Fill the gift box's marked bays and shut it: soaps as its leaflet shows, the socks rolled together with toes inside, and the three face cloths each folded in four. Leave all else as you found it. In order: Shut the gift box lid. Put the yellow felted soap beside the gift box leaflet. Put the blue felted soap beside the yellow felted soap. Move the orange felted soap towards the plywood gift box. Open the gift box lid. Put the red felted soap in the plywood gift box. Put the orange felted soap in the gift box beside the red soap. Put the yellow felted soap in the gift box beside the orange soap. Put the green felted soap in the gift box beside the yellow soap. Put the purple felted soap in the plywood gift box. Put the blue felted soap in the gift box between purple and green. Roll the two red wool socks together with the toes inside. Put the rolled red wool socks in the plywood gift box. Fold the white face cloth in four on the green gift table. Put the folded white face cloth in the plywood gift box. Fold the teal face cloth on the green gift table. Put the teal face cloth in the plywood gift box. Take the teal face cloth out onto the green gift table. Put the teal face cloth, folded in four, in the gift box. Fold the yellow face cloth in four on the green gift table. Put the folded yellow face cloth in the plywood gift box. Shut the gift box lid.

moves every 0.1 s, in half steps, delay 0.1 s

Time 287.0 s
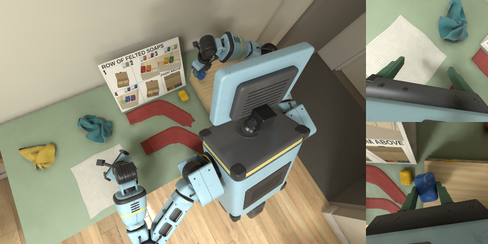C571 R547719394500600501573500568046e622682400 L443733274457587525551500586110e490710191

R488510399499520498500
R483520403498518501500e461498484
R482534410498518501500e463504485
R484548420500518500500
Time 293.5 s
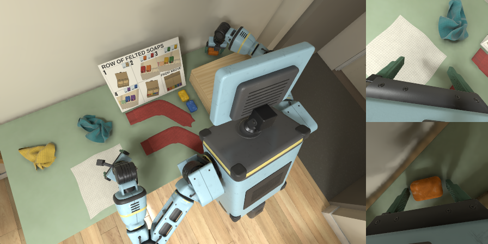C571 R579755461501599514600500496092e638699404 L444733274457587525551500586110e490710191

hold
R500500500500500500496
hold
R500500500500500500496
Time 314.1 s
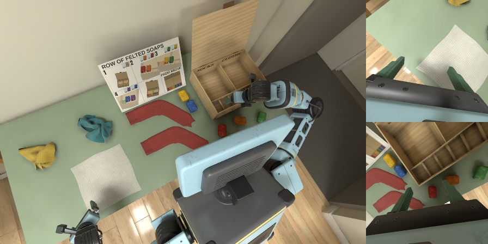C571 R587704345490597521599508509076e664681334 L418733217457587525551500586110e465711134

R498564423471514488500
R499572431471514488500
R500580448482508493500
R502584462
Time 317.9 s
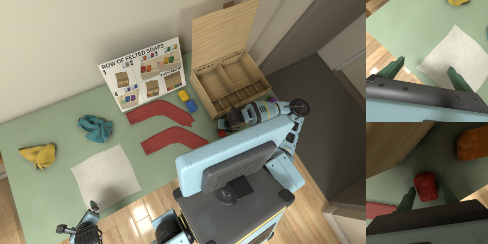C571 R586754324500600500600500497060e662699337 L418733217457587525551500586110e465711134

hold
R500500500500500500496
hold
R500500500500500500496
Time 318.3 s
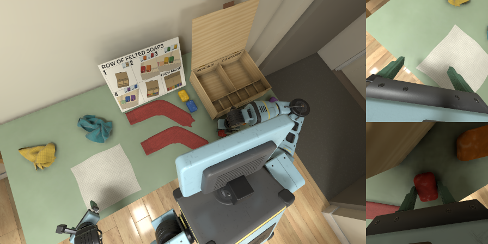C571 R586754324500600500600500497052e662699337 L418733217457587525551500586110e465711134

hold
R500500500500500500496
hold
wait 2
R500476500500500500496
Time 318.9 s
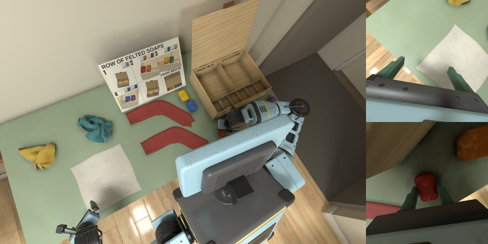C571 R586754324500600500600500497046e662699337 L418733217457587525551500586110e465711134

R498452501
R498430501e498462501
R499418503500498500500
R498414510500490500500
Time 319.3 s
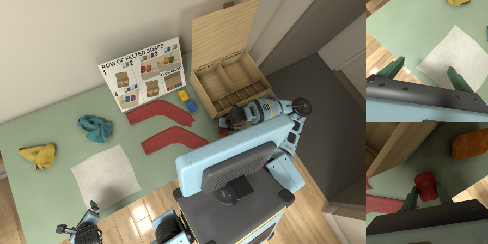C571 R586745324500600500600500497046e662694337 L418733217457587525551500586110e465710134

R496418517500482500500
R495420530500476500500
R494430542500472500500
R490456554500470500500
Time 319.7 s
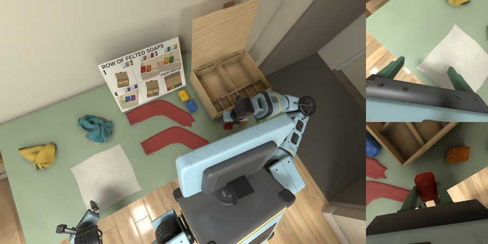C571 R586726328500600500600500509046e661687337 L418733217457587525551500586110e465710134

R487480566500470500500
R482492577500474500500
R478500581500476500500e474498511
R476510573502476499500
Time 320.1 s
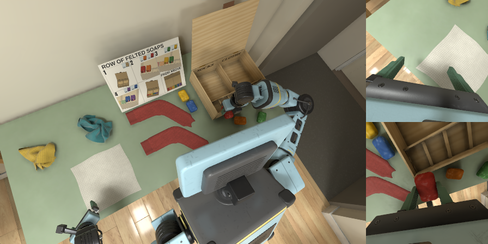C571 R583720342500600499595500531046e657686339 L418733217457587525551500586110e465710134

R477520559503476501500
R485530537501484502500
R495536513500494500500
R499522503502498499500
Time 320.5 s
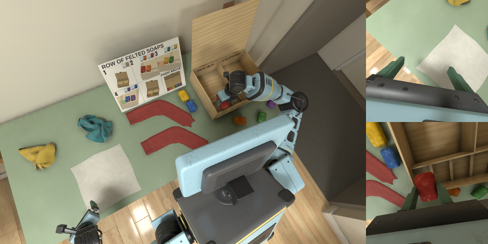C571 R579724355500600499589501546046e652688341 L418733217457587525551500586110e465710134

hold
R499500498
hold
hold
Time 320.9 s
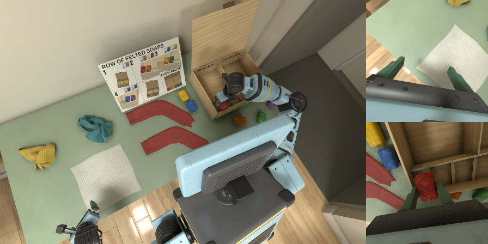C571 R579727355500600500588500547046e652689341 L418733217457587525551500586110e465710134

hold
R500506500
R500514500
R500522500
R500524500
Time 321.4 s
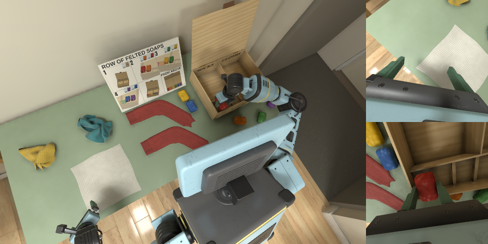C571 R579729355500600500588500547046e653690341 L418733217457587525551500586110e465710134

R499526498
R499526498
R499520498
R499512498
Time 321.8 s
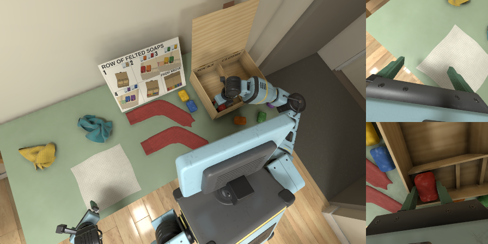C571 R578735355500600500588500547046e653692341 L418733217457587525551500586110e465710134

R500506500
hold
hold
R502506499499500503510
R503506501498500501505
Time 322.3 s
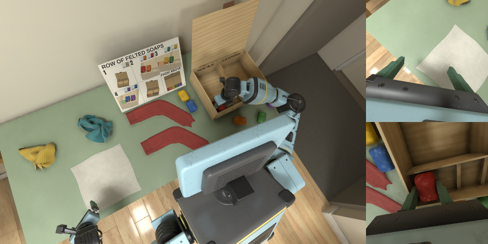C571 R578735355500600500588499547046e653693341 L418733217457587525551500586110e465710134

R503504501500500500500
hold
R500500500
hold
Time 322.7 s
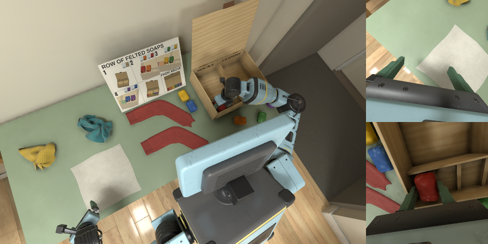C571 R579736355500600500588500547051e654693341 L418733217457587525551500586110e465710134

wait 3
R501478502
R507458506
R520464511e517484493
R533482517e528490488
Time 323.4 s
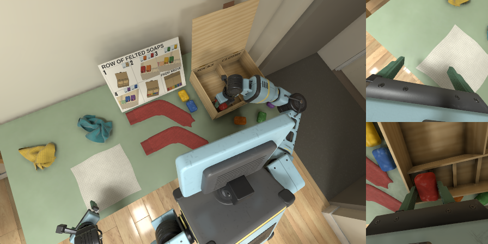C571 R580730356500600500588500547051e654692341 L418733217457587525551500586110e465710134

R525492513e520498491
Re507500497
hold
hold
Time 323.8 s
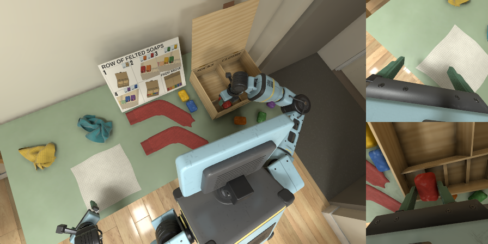C571 R584729358500600500588500547051e657690339 L418732217457586526551500586110e465711134

hold
hold
R492500497
R482500493
R475504487
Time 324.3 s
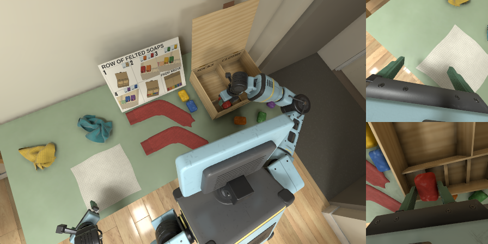C571 R584729358500600500588500547051e657690339 L418733217457587525551500586110e465711134

R474510485
R483520490
R491528495
R497526499
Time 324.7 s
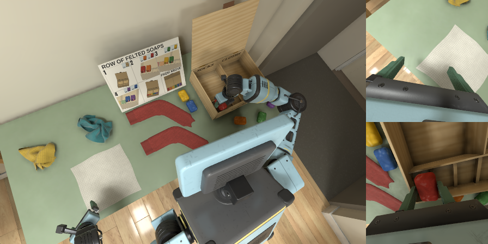C571 R578732356500600500588500547051e653691341 L418733217457587525551500586110e465711134

R500518500
R500508500
hold
hold
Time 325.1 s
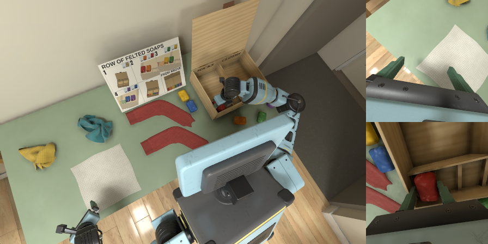C571 R578736355500600500588500547051e653693341 L418733217457587525551500586110e465711134

R503500501500500500511
R505500502
R505500502
R505500502
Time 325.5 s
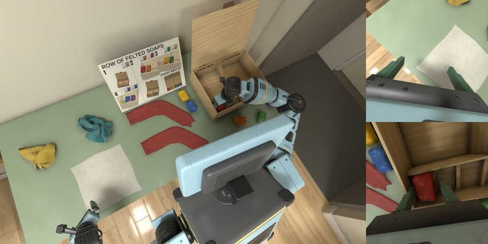C571 R579736356500600500588500547062e654693341 L418733217457587525551500586110e465711134

hold
hold
hold
hold
R503486501
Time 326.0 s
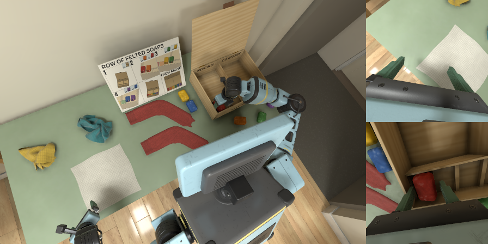C571 R579736356500600500588500547062e654693341 L418733217457587525551500586110e465711134

R506470504
R523468512
R540476522e527486487
R551490528
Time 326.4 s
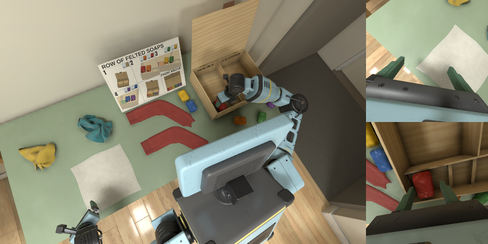C571 R583730358500600500588500547062e655692340 L418733217457587525551500586110e465711134

R551500528
R540506522
R527506517
R515508509
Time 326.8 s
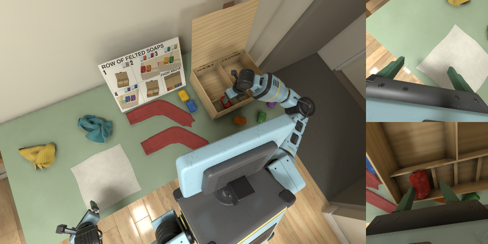C571 R592729363499600500588501547063e663691336 L418733217457587525551500586110e465710134

hold
R503510503
hold
hold
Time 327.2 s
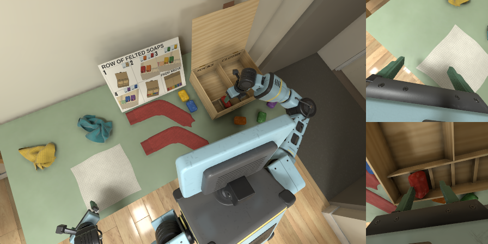C571 R593729363499600500588501547063e664691335 L418733217457587526551500586110e465710134

R497510499
R492508497
R491508495
R492506497
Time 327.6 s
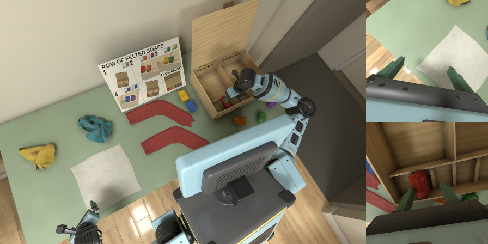C571 R592729363499600500588501547062e663691336 L418733217457587525551500586110e465710134

R495506498
R497504499
hold
hold
R500492500500500500510
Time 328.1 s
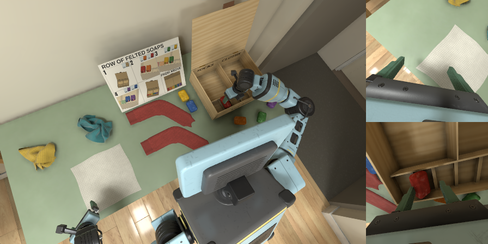C571 R591730362499600500588501547062e663691336 L418733217457587525551500586110e465710134

R498480501
R496476500498500505500
R495478498494500511500
R497488497490500517500
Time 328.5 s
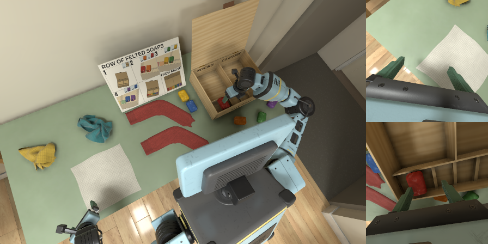C571 R591726362498600499588503547072e662690336 L418733217457587525551500586110e465710134

R497496497488500523500
R496500500487500525500
R496502500487500525500
R497502499487500525500
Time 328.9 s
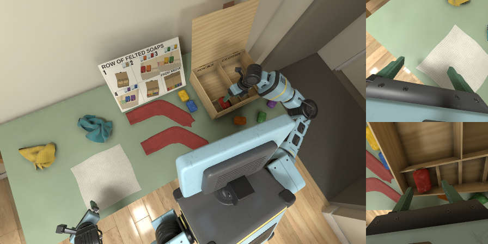C571 R590725362482598491586521546072e667692334 L418733217457587525551500586110e465710134

R499502498486502523500
R502502499488502518500
R501502502493500514500
hold
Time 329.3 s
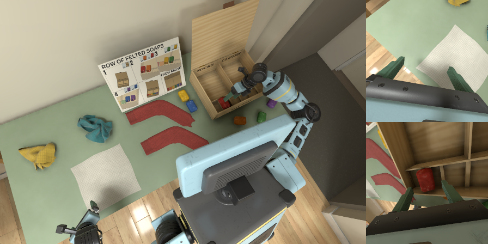C571 R590725362465592482581539543072e671694331 L418733217457587525551500586110e465710134

R500502500
hold
hold
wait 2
R499500498
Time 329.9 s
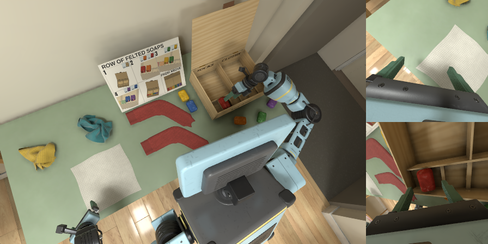C571 R590725362463591481580542542072e672694330 L418733217457587525551500586110e465710134

hold
hold
R502502499
hold
R500500500
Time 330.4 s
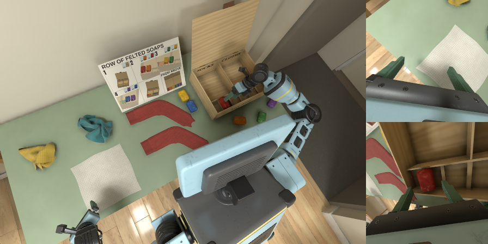C571 R590725362463591481580542542072e672695330 L418733217457587525551500586110e465710134

R497504499500500500496
R495512498
R491522495500500500496
R489528494500500500496
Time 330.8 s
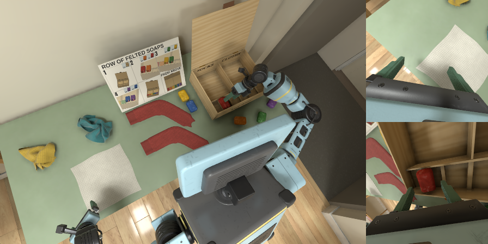C571 R590727361463591480580542542068e672695330 L418733217457587525551500586110e465710134

R486530493
R486532493
R489528494e497498503
R491520495e500500500
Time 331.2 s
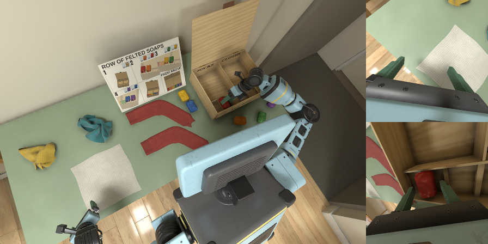C571 R587732360463591480580542542064e672697330 L418733217457587525551500586110e465710134

R494508496e500504500
R497504499e500500500
hold
hold
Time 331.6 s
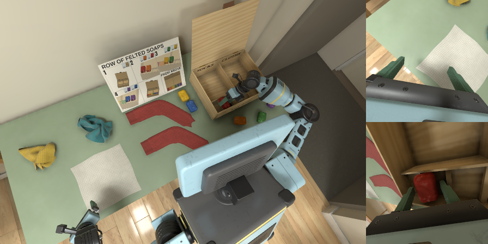C571 R585736359463591480580542542064e672697330 L418733217457587525551500586110e465711134

hold
R500500500500500500497
hold
hold
R500500500500500500497
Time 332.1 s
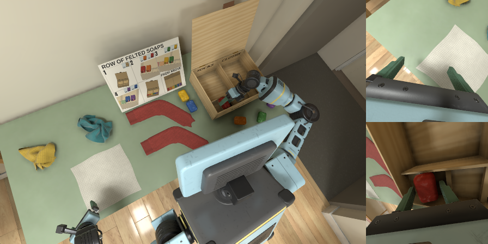C571 R585736359463591481580542542061e672697330 L418733217457587525551500586110e465711134

hold
R500500500500500500497
hold
R500500500500500500497
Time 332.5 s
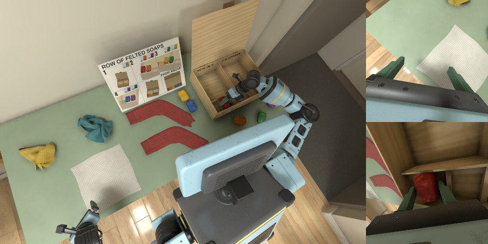C571 R585736359463591481580542542055e672697330 L418733217457587525551500586110e465711134

hold
R500500500500500500497
hold
R500500500500500500497
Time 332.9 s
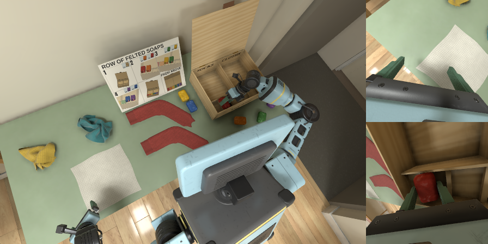C571 R585736359463591481580542542049e672697330 L418733217457587525551500586110e465711134

hold
R500500500500500500497
hold
R500500500498500501497
hold
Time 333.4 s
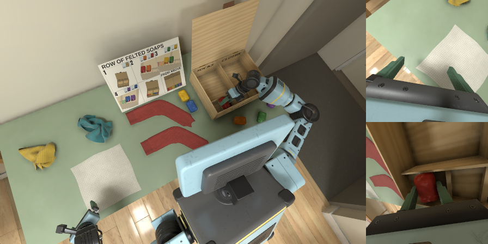C571 R586736359462591480580542542047e672697330 L418733217457587525551500586110e465711134

hold
R499486498500498500497
R499472498
R500478500
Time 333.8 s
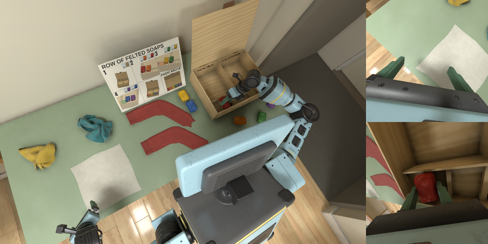C571 R586734359463590480580543543046e671697331 L418733217457587525551500586110e465711134

R500492500
hold
hold
R494500496
R486500493
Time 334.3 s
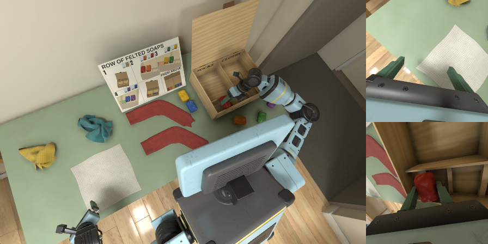C571 R585732359462590480580543543046e671696331 L418733217457587525551500586110e465711134

R481498491
R480498489
R477500488
R477500488
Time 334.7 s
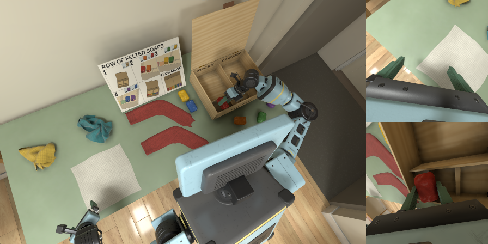C571 R581732357463590480580543543046e669696332 L418733217457587525551500586110e465711134

R485504491
R494508496
R499506498
hold
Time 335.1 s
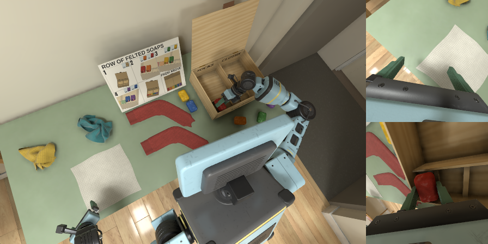C571 R578734355462590480580543543046e668697333 L418733217457587525551500586110e465711134

hold
R500504500
R499508498
R499506498
hold
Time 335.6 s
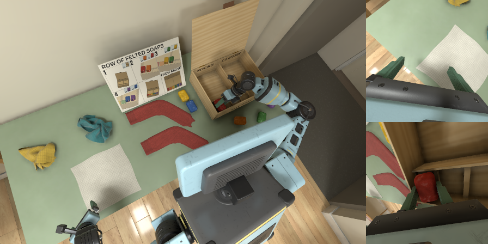C571 R578734355462590480580543543046e668697333 L418733217457587525551500586110e465711134

hold
R501502502500500500515
hold
hold
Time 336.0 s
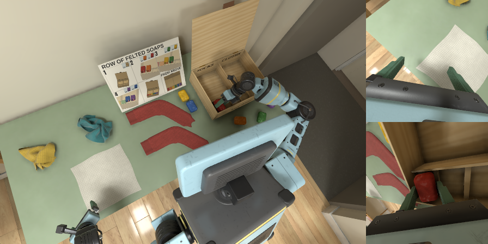C571 R578735355462590480580543543050e668697333 L418733217457587525551500586110e465711134

hold
hold
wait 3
R503492501
R506482504
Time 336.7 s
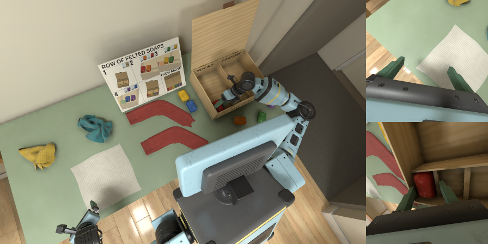C571 R578735355462590480580543543061e668697333 L418733217457587525551500586110e465711134

R509474505
R511470506
R512468508
R512470508
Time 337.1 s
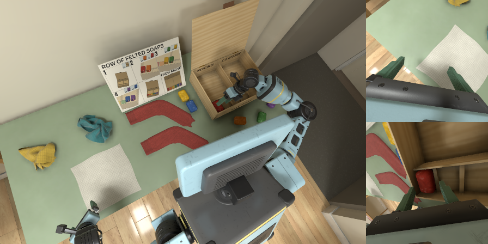C571 R581729356462590480580543543061e668696333 L418733217457587525551500586110e465711134

R510478504
R506484504
R503492501
R500498500
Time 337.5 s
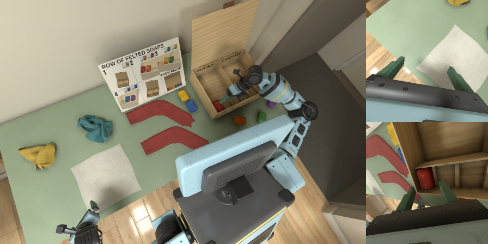C571 R582724357462590480580543543061e669694333 L418733217457587525551500586110e465711134

hold
hold
R506496500505494496505e500488500
R515492500511488491500
R523488499514482487500
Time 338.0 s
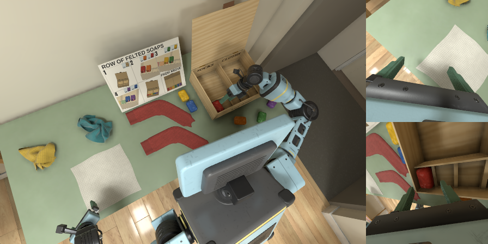C571 R583724357465592481579540546066e668693333 L418733217457587525551500586110e465710134

R530488498515480483500
R532490498516478482500
R530494494517476484500
R532498489512472488500
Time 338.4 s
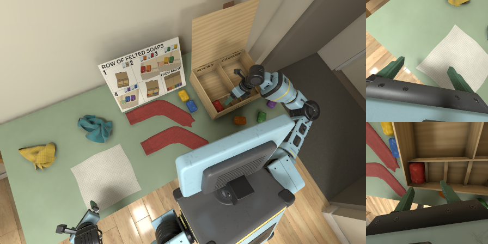C571 R589722357478597487576526560066e668691333 L418733217457587525551500586110e465710134

R538500486510468492500
R541502483508468494500
R541504478508468494500
R542504476506468493500
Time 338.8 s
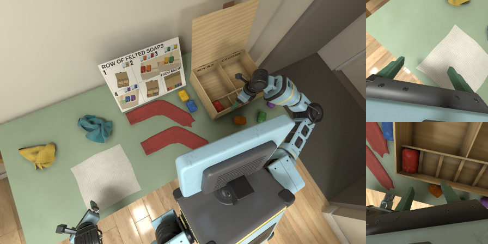C571 R598722353488599492559514580066e672691330 L418733217457587525551500586110e465710134

R544506475506468493500
R541508474508468492500
R539508475508468492500
R536508476506470493500
